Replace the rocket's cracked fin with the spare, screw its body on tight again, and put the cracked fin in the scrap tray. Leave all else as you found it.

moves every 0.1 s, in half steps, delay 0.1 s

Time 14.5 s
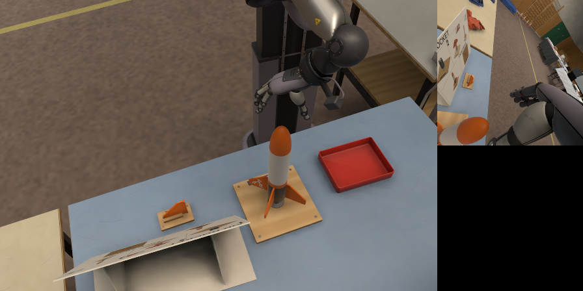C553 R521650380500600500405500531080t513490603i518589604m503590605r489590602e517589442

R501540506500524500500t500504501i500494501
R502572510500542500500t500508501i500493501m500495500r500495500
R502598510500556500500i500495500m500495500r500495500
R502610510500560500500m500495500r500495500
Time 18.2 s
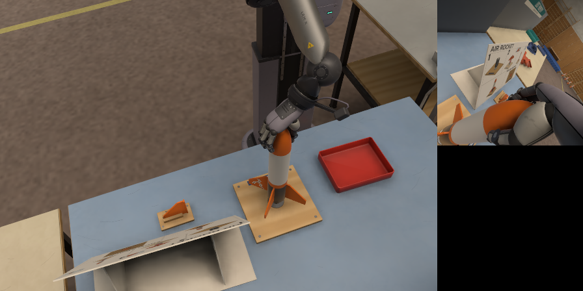C553 R522678381500600500412500452041t514510605i518564605m504564606r489556602e516586445

R504498509500354500500e389494548
R504498511500364500500e390508542
R502498512500382500500m500487496r501495499
R500498510500398500500
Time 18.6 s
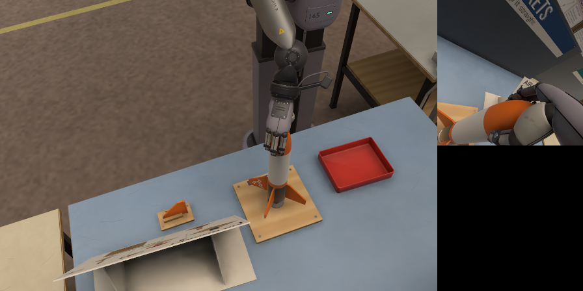C553 R522678381500600500475500403041t513511604i518564605m504565606r489557602e500584453

R500498510500410500500e395548515
R497496509500416498500
R497498509500420498500t501532491m501485495r501494498
R495498507502422498500
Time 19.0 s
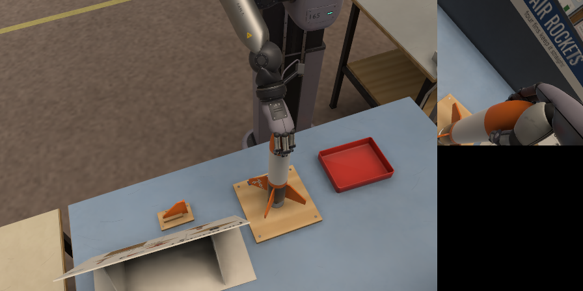C553 R523678382499600500530500405041t511511604i518564605m503566606r489558603e484590456

R497498507502414500500
R495498507502402500500
R495498507502388500500
R493498507502374500500
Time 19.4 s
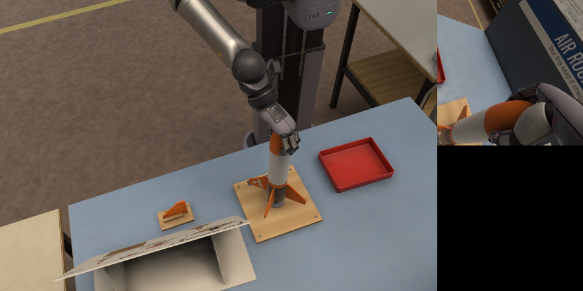C553 R523678382499600499571500429041t512511604i518564605m503565605r489558602e465611455

R493498507502364500500
R493498505504356497500
R493498505504354497500t502532491m501486496
R494498503504352497500
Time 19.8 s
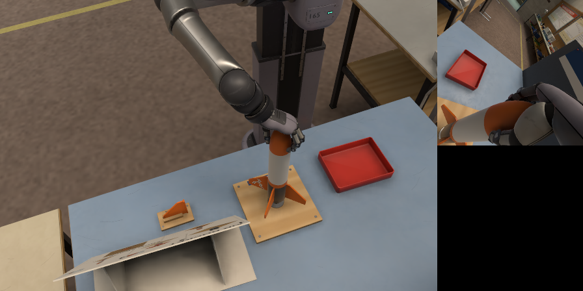C553 R522678383498600499600502494041t512511604i518564605m503565605r489558602e467620447

R494498503502354500500
R494498501502354500500
R496498501502358502500
R496498501504374501500
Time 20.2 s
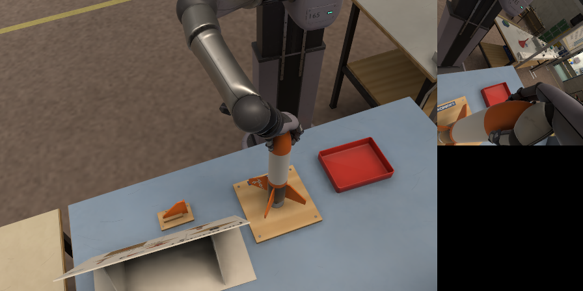C553 R522678383500600498572501569041t512511604i518564605m504565605r489557602e481621433

R498498500502398502500e565508464
R498498500502434502500
hold
Rt503533491m500486496r501495499
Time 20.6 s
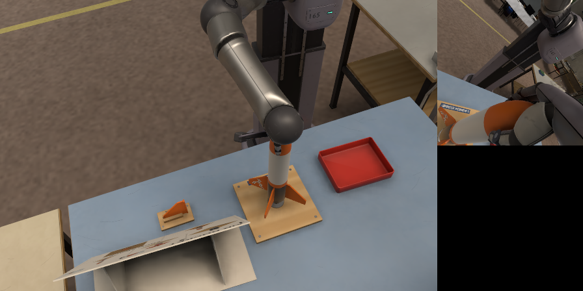C553 R521678382500600500518500598041t512511604i518564605m504565605r489557602e493622426

R500498502
hold
Rt503532492i499480495m500487496
Rt501516498i499490499m500494499r500498499
Rt499500500i500501500m501500500r500501500
Rt500499500i500502500m500502500r500502500
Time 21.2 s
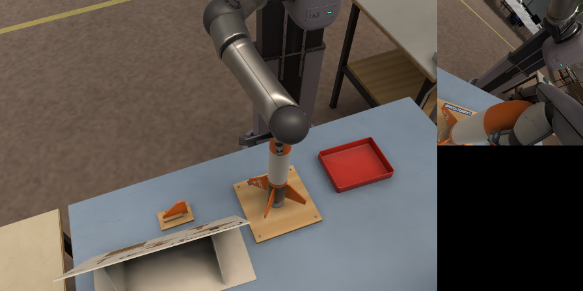C553 R521678382500600500513500599042t512510605i518564606m503565605r489557602e494622425

R500498502t500498500i500503500m500503500r500503500
Rt500497500i500503500m500504500r500504500
Rt500492500i500508500m500508500r500513500
Rt500492500i500510500m500510500r501514500
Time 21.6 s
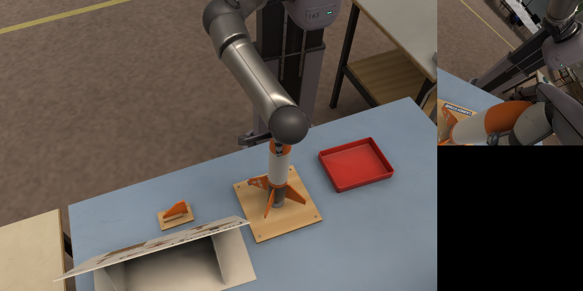C553 R521678382500600500513500599048t512507605i518568606m503569606r489561602e494622425

Rt500495500m500507500r500513500
Rt500499500r500508500
hold
R502498502500510500500i499500500
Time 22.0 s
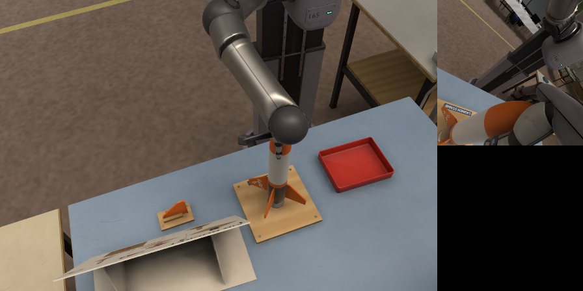C553 R521678382500600500513500599063t512501605i518577606m503577606r490576602e494622425

R502498502500526500500
R502498502500560500500
R503498504500596500500
R503498506500626500500
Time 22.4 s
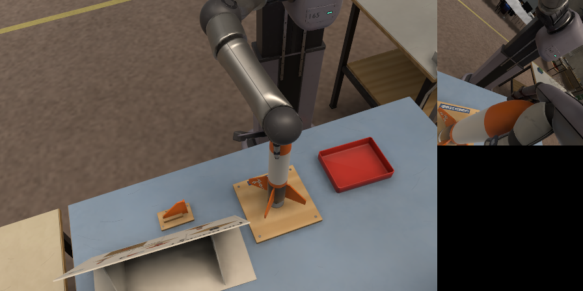C553 R521678382500600500532500595063t512501605i517577606m503577606r490577602e492622426

R503498506500642500500
R503496506500648498500e391496581
R505496505500650498500
R505496503500650498500
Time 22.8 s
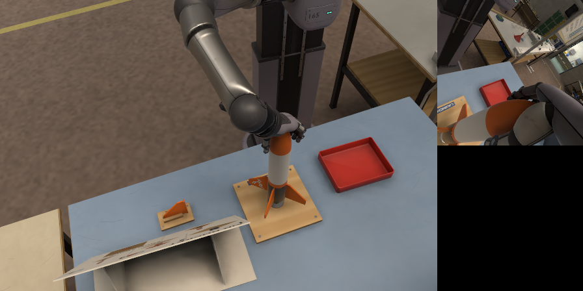C553 R521678383499600500589501546063t512501605i517577606m503577606r490577602e478621435

R507496503500650498500
R509496503498646498500
R509496503497638496500e464470571
R512496500497626496500e505424552
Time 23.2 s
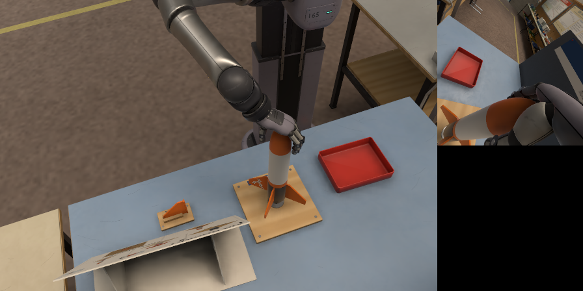C553 R521678383498600501594502465063t512501605i517577606m503577606r490577602e465619449

R510496500497610496500e548384532
R506496499500598498500
R502498500500590498500
R500498500500584498500
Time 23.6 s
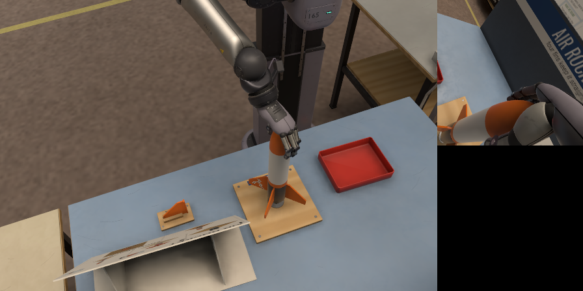C553 R523678383499600500556501417063t512501605i517577606m503577606r490577602e469604456

R500498500500580498500
R502496500500576498500
R504498499498576500500
R504498497498590500500
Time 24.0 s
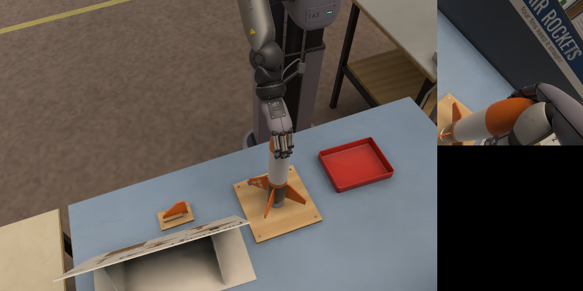C553 R522678383500600501514501401063t512501605i517577606m503577606r490577602e503581456

R502498498498614500500
R502498498500634500500e649528502
R502498498500644500500e608536489
R502500500500648500500e553536468
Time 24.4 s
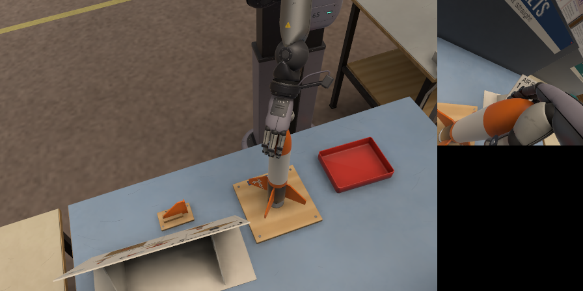C553 R522677382501600500453501412063t512501605i517577606m503577606r490577602e535581456

R500500500500648502500e517538448
R498500500500648502500
R498500500500648502500e505558426
R498500502500648502500
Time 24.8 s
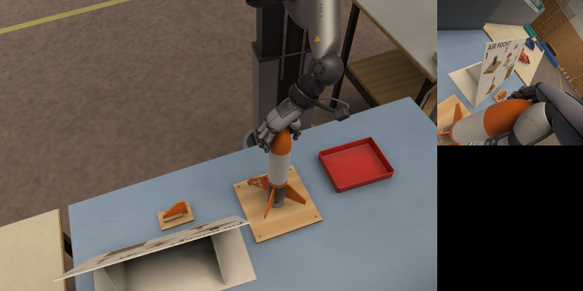C553 R522677381501600500403501476063t512501605i517577606m503577606r490577602e542587450

R501500504502648500500
R501498506502634500500
R499498506502616500500e473556442
R499498504502580502500
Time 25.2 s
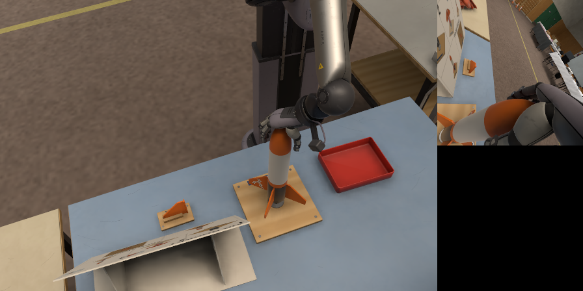C553 R522678381501600500415501553063t512501605i517577606m503577606r490577602e542598438

hold
R501498504500518500500
hold
hold
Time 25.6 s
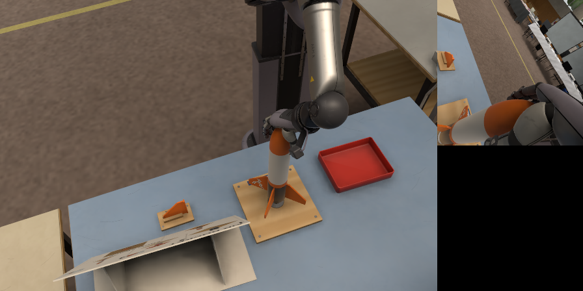C553 R521678382500600500433500574063t512501605i517577606m503577606r490577602e539603433

hold
Rt500504500i500497500m500495500r500496500
hold
Ri500497500r500496500
Rt500504500i500497500m500495500r500496500
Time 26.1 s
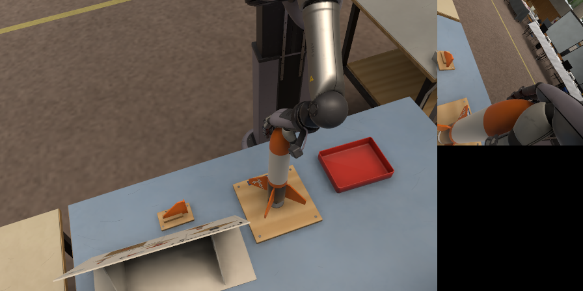C553 R521678382500600500433500574058t512504605i517575606m503574606r490575602e539603433

Rt500504500i500497500m500495500r500496500
Rt500504500i500497500m500495500r500495500
Rt500504500i500497500m500494500r500495500
Rt500504500i500496500m500494500r500495500
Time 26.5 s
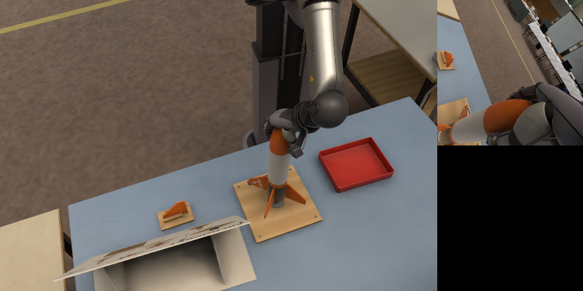C553 R521677382500600500433500574049t512508605i517571606m503568606r490570602e539603433

Rt500499500m500499500r500495500
Ri500496500m500500499r500495500
Ri500495500r500494500
Ri500495500r500494500
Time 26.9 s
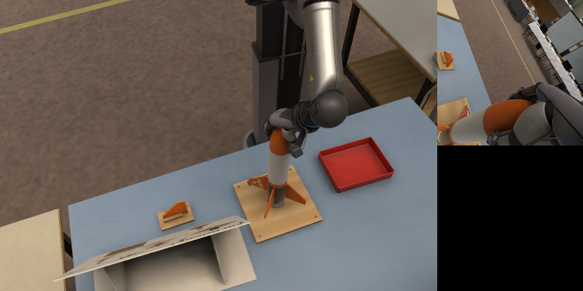C553 R521677382500600500433500574047t512508605i517568606m503567606r490564603e539603433

Rt501509499i500495499m500497499r500499500
Rt502522497i500489498m500493499
Rt503533492i500483496m500490498
Rt502532492i500481496m500490498
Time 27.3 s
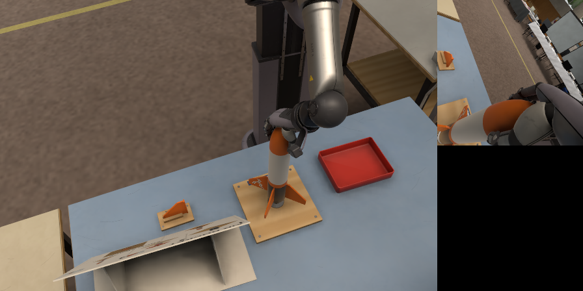C553 R521678382500600500433500574043t513510604i517566605m503566605r490560603e539603433

R500498502500492500500t502533491i500479495m501487497r500498500
R500498502500466500500i499478495
R502498500500436500500
R502498500500400500500e523452549
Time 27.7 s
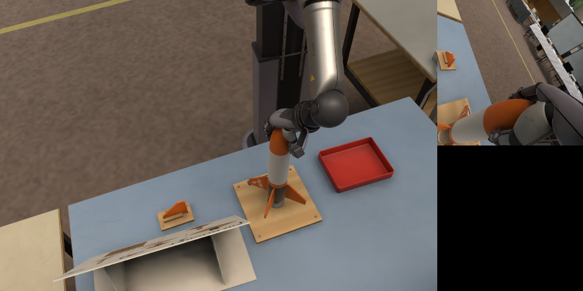C553 R521677382500600500429500571041t512511604i518566605m503566605r490560603e539602433

R502498500500376502500e505436560
R504498501498360500500e488426567
R504498501498356500500
R507498503500354500500e472434570
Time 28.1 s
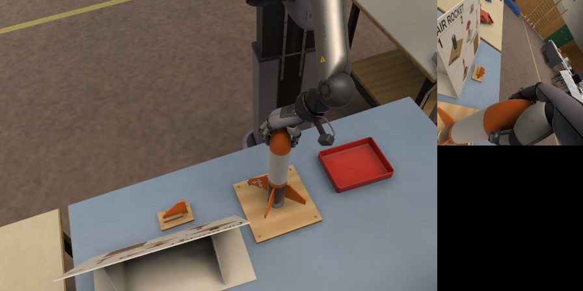C553 R522677381500600500401500517041t512511605i517565605m503565605r490559603e541593442

R507498503500354500500
R507498503500354500500
R507498505500354500500
R505498505500354500500
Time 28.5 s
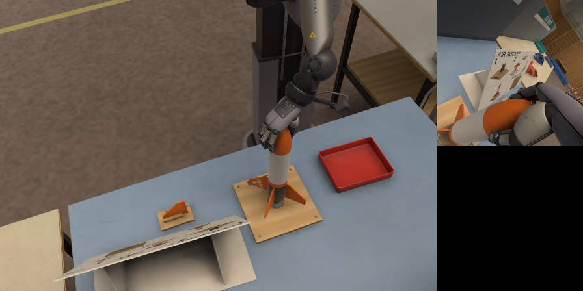C553 R522677381500600500420500440041t512511605i517565605m503565605r490559603e536583452

R505498507500362500500
R503498508500384498500
R503498508500408498500
R503498506500426498500e294522498
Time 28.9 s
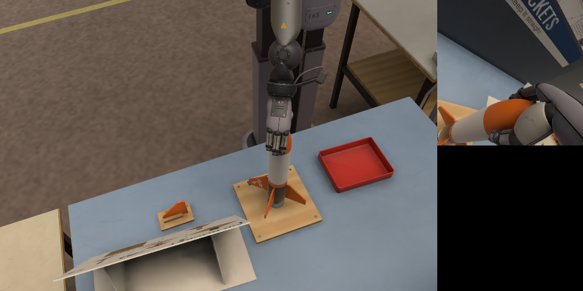C553 R522677382500600500486500401041t512512604i517566606m503566605r490559603e526579456

R503498506500432500500t504532491r500495498
R501498506500428500500e254596501
R501498506500422500500
R501498506502414500500
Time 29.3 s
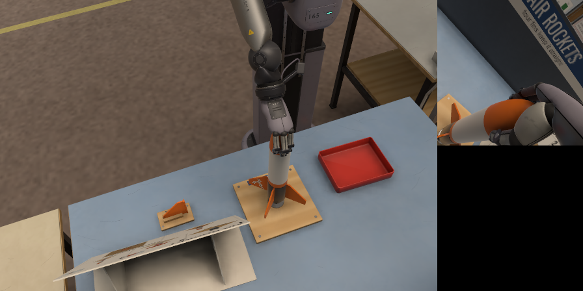C553 R522677382499600500528500404041t512512604i517566606m503566605r489558602e492585456

R501498508502404500500
R499498508502392498500r501498500
R497498509502380498500
R497498507504368497500
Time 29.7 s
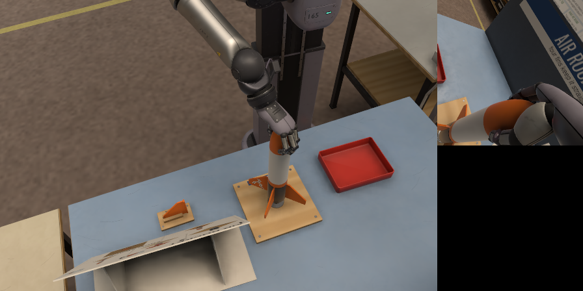C553 R522677382499600499572501430041t512512604i517566606m503566605r489557601e465610455

R497498507504360499500r500499500
R497498507504354497500
R497498507504354497500
R497498505504352497500
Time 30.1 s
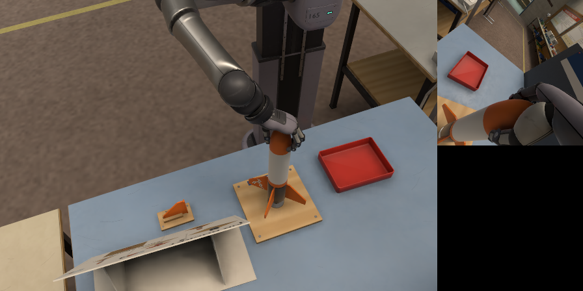C553 R522677382498600499600502498041t513512605i517566606m503566605r489557602e468620446

R497498505504354499500
R497498505502354500500t503532491m500486496r501500500
R496498503502360500500
R496498503502378500500
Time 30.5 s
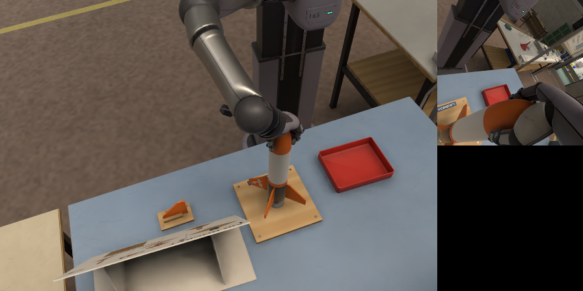C553 R522677382500600499569501572041t513512604i517566606m503566605r489557602e483621432

R498498502502404502500
R498498502502442502500
hold
R499498504500492500500
